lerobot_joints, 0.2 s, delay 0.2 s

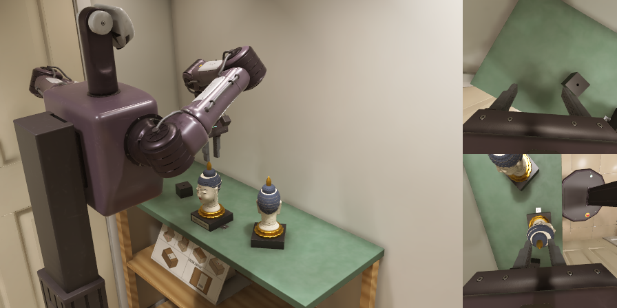R joints 116 -4 -110 85 -70 27 90, 443 87 253, 0 0 -100, -100 0 0, 31. L joints 100 85 -121 116 -57 -24 -39, 430 412 113, 31 14 -94, 43 -90 0, 85. Torso joints 785. Base. Camera -513 -1117 948, 60 69 -41, 75 -66 -3
{"right_j1.pos": 115.6, "right_j2.pos": -4.2, "right_j3.pos": -110.1, "right_j4.pos": 85.4, "right_j5.pos": -70.0, "right_j6.pos": 27.0, "right_j7.pos": 89.8, "right_grip.pos": 28, "left_j1.pos": 99.8, "left_j2.pos": 84.9, "left_j3.pos": -121.2, "left_j4.pos": 115.8, "left_j5.pos": -57.3, "left_j6.pos": -24.4, "left_j7.pos": -39.3, "left_grip.pos": 77, "t1.pos": 785.1, "forward.pos": 0.0, "left.pos": 0.0, "turn_left.pos": 0.0}

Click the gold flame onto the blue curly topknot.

{"right_j1.pos": 120.4, "right_j2.pos": 10.7, "right_j3.pos": -111.3, "right_j4.pos": 101.6, "right_j5.pos": -69.2, "right_j6.pos": 26.3, "right_j7.pos": 90.0, "right_grip.pos": 28, "left_j1.pos": 99.8, "left_j2.pos": 85.0, "left_j3.pos": -121.2, "left_j4.pos": 115.7, "left_j5.pos": -57.2, "left_j6.pos": -24.3, "left_j7.pos": -39.5, "left_grip.pos": 77, "t1.pos": 785.0, "forward.pos": 0.0, "left.pos": -0.1, "turn_left.pos": 0.0}
